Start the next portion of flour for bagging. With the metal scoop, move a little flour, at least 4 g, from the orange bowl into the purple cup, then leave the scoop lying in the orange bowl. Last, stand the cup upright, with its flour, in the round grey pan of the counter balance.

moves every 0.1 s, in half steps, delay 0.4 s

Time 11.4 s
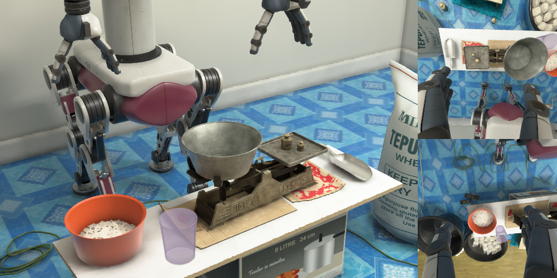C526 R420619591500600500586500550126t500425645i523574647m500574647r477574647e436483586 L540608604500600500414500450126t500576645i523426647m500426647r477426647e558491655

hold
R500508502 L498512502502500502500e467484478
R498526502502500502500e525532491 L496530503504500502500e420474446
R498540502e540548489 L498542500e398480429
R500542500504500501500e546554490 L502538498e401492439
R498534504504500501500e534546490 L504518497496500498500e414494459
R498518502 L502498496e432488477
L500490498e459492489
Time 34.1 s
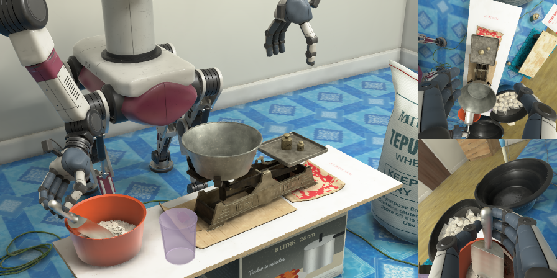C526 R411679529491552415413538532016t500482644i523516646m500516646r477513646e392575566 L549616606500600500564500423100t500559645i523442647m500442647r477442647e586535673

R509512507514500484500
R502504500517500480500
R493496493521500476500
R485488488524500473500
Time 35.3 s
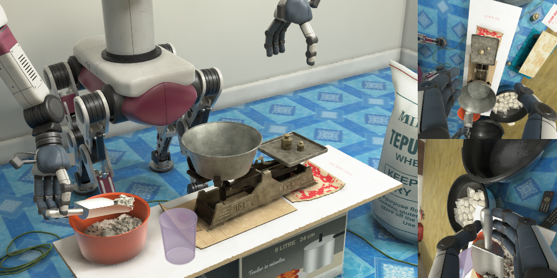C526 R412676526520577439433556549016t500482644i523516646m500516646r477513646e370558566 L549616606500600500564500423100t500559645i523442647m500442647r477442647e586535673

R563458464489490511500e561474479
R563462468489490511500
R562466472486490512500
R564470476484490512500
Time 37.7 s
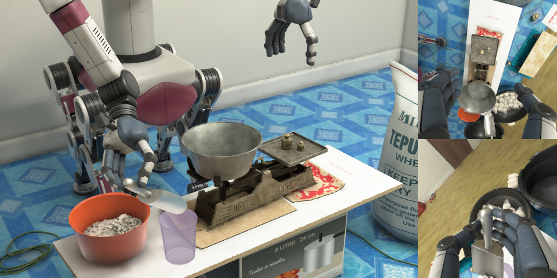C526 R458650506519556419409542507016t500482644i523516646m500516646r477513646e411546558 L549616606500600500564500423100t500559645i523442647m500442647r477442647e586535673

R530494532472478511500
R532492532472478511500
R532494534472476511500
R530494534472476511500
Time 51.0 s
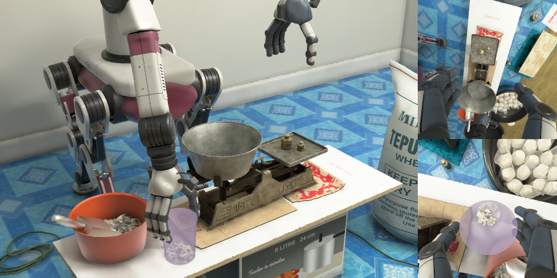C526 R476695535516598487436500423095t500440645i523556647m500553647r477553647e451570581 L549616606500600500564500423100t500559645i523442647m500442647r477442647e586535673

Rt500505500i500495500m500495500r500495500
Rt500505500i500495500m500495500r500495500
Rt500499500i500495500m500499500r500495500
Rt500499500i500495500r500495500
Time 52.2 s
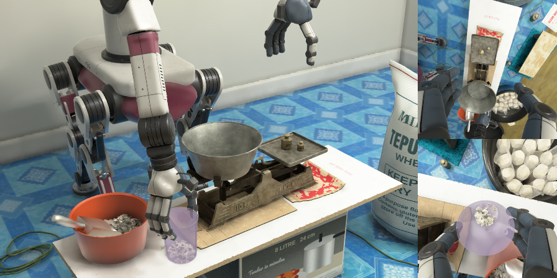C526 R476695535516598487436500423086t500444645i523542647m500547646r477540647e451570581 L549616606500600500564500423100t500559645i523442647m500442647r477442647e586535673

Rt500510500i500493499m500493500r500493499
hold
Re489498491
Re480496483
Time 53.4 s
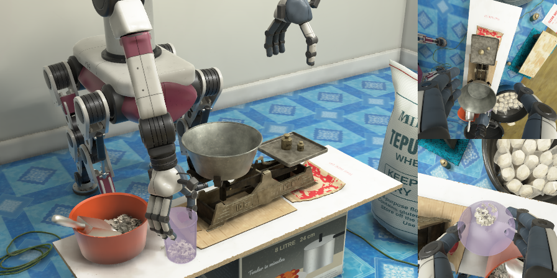C526 R476695535516598487436500423079t500449645i523542647m500546647r477540646e445569577 L549616606500600500564500423100t500559645i523442647m500442647r477442647e586535673

Re481502490
Re479504489
Re477506491
Re475506491
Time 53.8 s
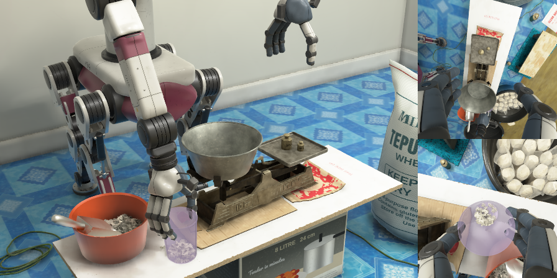C526 R476695535516598487436500423079t500449645i523542647m500546647r477540646e441569574 L549616606500600500564500423100t500559645i523442647m500442647r477442647e586535673

Re473508491
Re471510490
Re469512492
Re467514494
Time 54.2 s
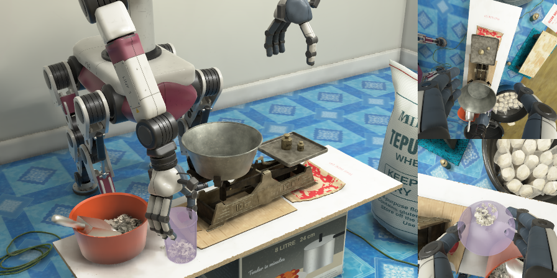C526 R476695535516598487436500423079t500449645i523542647m500546647r477540646e436570572 L549616606500600500564500423100t500559645i523442647m500442647r477442647e586535673

Re464518495
Re462520497
Re464522499
R500492500
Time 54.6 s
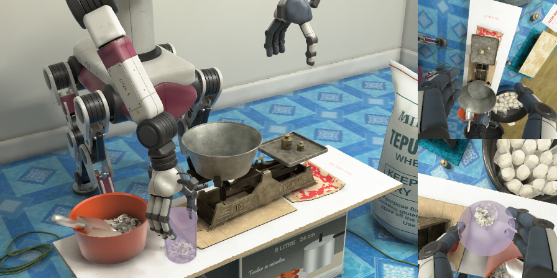C526 R476695535516598487436500423079t500449645i523542647m500546647r477540646e430573571 L549616606500600500564500423100t500559645i523442647m500442647r477442647e586535673

R500484500e485488490
R500464498e486466480
R500448502e485448472
R502424502e482426465
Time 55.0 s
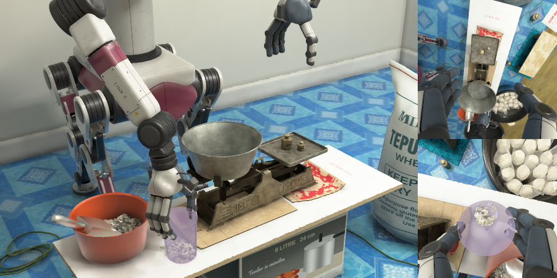C526 R476695535516598487436500423079t500449645i523542647m500546647r477540646e424576570 L549616606500600500564500423100t500559645i523442647m500442647r477442647e586535673

R501410506e480414465
R503396506e476406469
R503390508e475408475
R505386509e474410483
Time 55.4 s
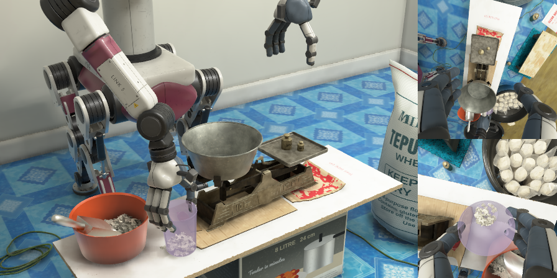C526 R476686535516598487436500423079t500449645i523542647m500546647r477540646e420565564 L549616606500600500564500423100t500559645i523442647m500442647r477442647e586535673

R506388513e475414489
R513392524e483420494
R520400535e490426499
R530410548e502434502
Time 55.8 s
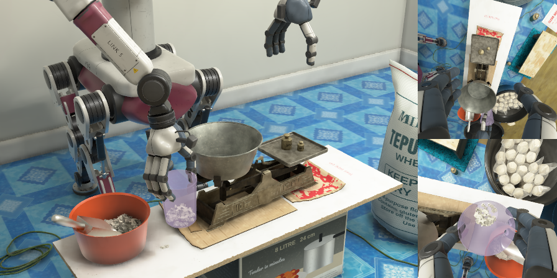C526 R477664537516598486436500423079t500449645i523542647m500546647r477540646e415545559 L549616606500600500564500423100t500559645i523442647m500442647r477442647e586535673

R537422561e515446506
R545444574e531458510
R550462583e547470514
R553482591e559484515
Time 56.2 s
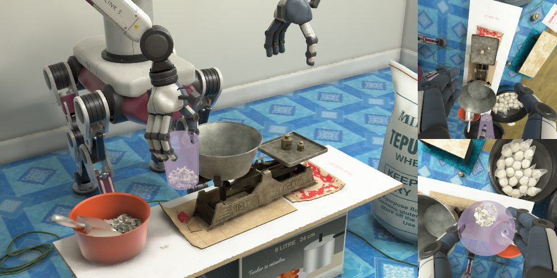C526 R480641542516598486436500423079t500449645i523542647m500546647r477540646e413529559 L549616606500600500564500423100t500559645i523442647m500442647r477442647e586535673

R555498594e568496519
R551516587e570512519
R545530574e566524520
R533552557e554542517
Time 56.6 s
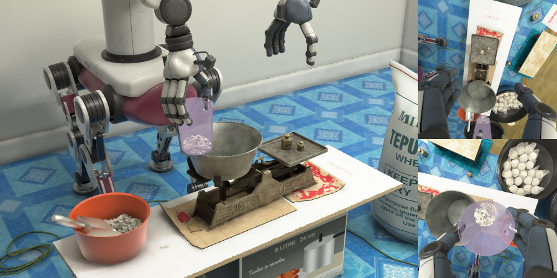C526 R490630559516598486436500423079t500449645i523542647m500546647r477540646e422522561 L549615606500600500564500423100t500559645i523442647m500442647r477442647e586535673

R523568539e545554514
R513576522e533560510
R507572511e523558509
R503560504
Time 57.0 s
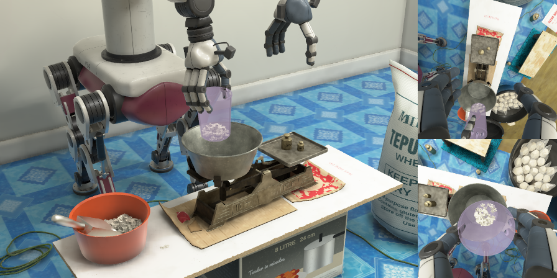C526 R500635576516598487436500423079t500449645i523542647m500546647r477540646e435527565 L549616606500600500564500423100t500559645i523442647m500442647r477442647e586535673

R500548502
R498536500
R500526500
R500514500
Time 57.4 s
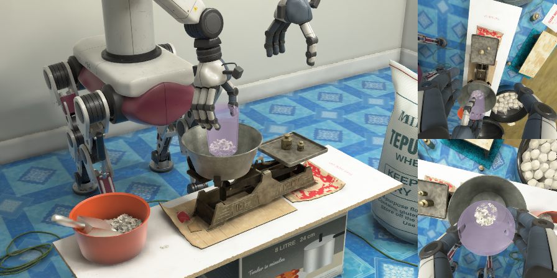C526 R503650580516598487436500423079t500449645i523542647m500546647r477540646e441539567 L549616606500600500564500423100t500559645i523442647m500442647r477442647e586535673

R500508500
hold
hold
hold
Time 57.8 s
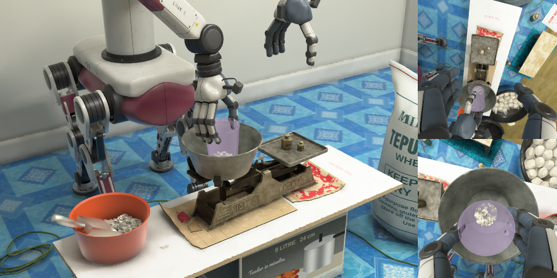C526 R503657580516598487436500423079t500449645i523542647m500546647r477540646e442543568 L549616606500600500564500423100t500559645i523442647m500442647r477442647e586535673

hold
hold
hold
hold
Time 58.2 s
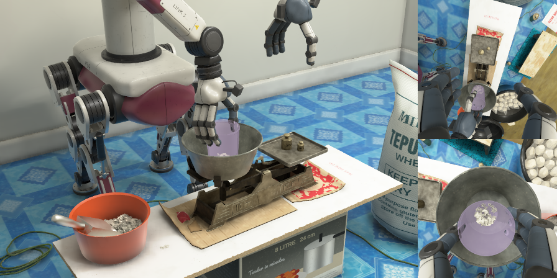C526 R503658580516598487436500423079t500449645i523541647m500546647r477540646e442544568 L549616606500600500564500423100t500559645i523442647m500442647r477442647e585535673

hold
hold
hold
hold
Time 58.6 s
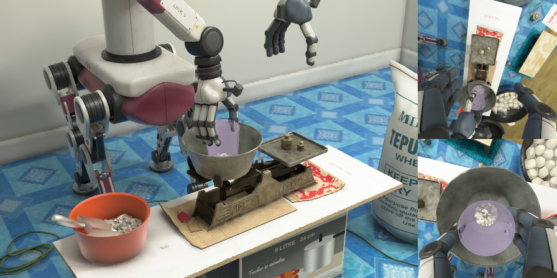C526 R503658580516598487436500423079t500449645i523541647m500546647r477540646e442544568 L549616606500600500564500423100t500559645i523442647m500442647r477442647e585535673

hold
hold
Rt500505500i500497500m500497500r500497500
R500498500t500501500i500499500m500499500r500499500
Rt500499500i500501500m500501500r500501500
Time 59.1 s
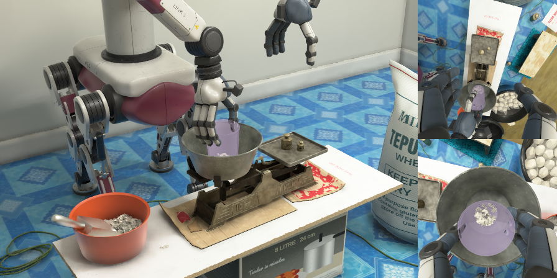C526 R503658580516598487436500423079t500449645i523541647m500546647r477540646e442544568 L549616606500600500564500423100t500559645i523442647m500442647r477442647e585535673

R500496500t500498500i500503500m500503500r500503500
R500496500t500497500i500504500m500504500r500504500
R500494500t500493500i500511500m500507500r500511500
R500488500t500484500i500518500m500514500r500520500
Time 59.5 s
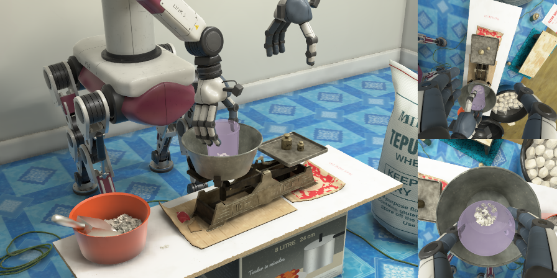C526 R503658580516598487436500423081t500448644i523542647m500547647r477540647e442543568 L549616606500600500564500423100t500559645i523442647m500442647r477442647e585535673

R500478500t500488500m500512500
R500462500t500490500m500508500
R500448500t500499500
R494440499t500501500i500501500r500501500
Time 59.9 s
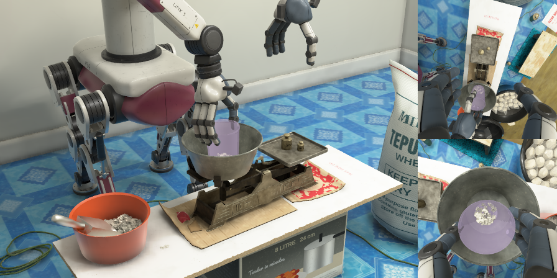C526 R503657580516598487436500423090t500444645i523549647m500552647r477547647e442542568 L549616606500600500564500423100t500559645i523442647m500442647r477442647e586535673

R484436498t500503500
R470432498e462446485
R458432497
R452434496
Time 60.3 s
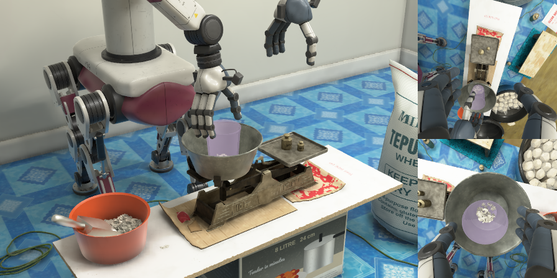C526 R503648580516598487436500423110t500434645i523562647m500562647r477562647e440534567 L549616606500600500564500423100t500559645i523442647m500442647r477442647e585535673

R454438496
R464452499
R478472499
R490488499
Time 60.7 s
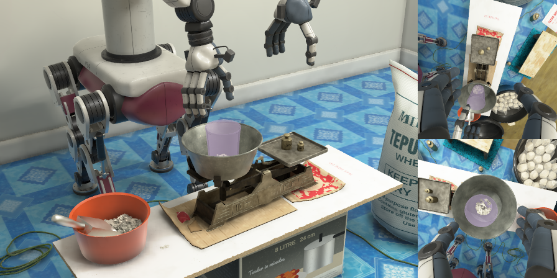C526 R496633580517598487436500423108t500437645i523562647m500562647r477562647e430522564 L549616606500600500564500423100t500559645i523442647m500442647r477442647e586535673

R496496499
hold
hold
hold
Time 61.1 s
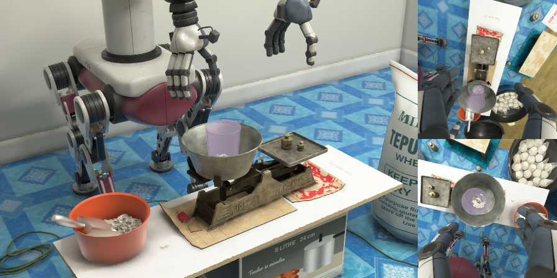C526 R489625580516598487436500423108t500437645i523562647m500562647r477562647e424515563 L549616606500600500564500423100t500559645i523442647m500442647r477442647e586535673

hold
hold
hold
hold
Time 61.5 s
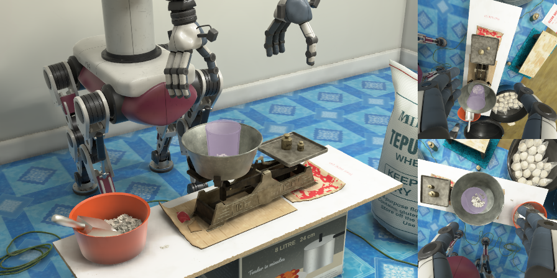C526 R489624580516598487436500423108t500437645i523562647m500562647r477562647e424515563 L549616606500600500564500423100t500559645i523442647m500442647r477442647e586535673

hold
hold
hold
hold
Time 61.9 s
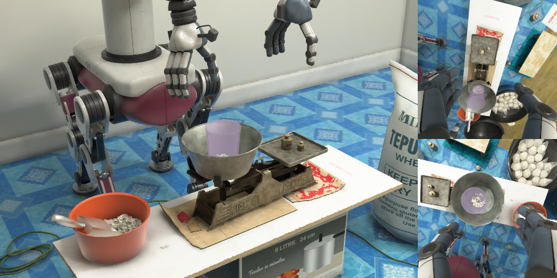C526 R489624580516598487436500423108t500437645i523562647m500562647r477562647e424515563 L549616606500600500564500423100t500559645i523442647m500442647r477442647e586535673

done
